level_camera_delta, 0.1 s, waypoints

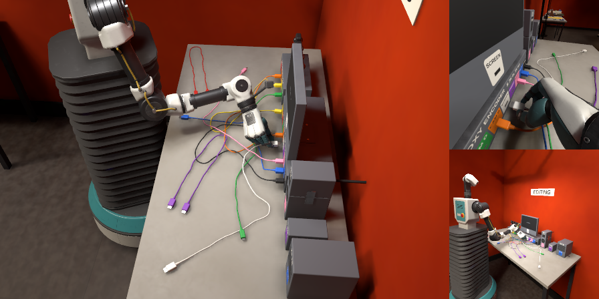R 162 1053 1011, 56 83 -6, -10 0 -99, 5, tips 16 33 124, 15 61 125, 7 45 63, -10 42 56, -22 42 51. Base. Camera 1089, 0 73 68, 100 0 0

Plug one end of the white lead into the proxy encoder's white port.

R507500503500509500495t503518494i503483493m500500500r500500500l500500501 B500501500
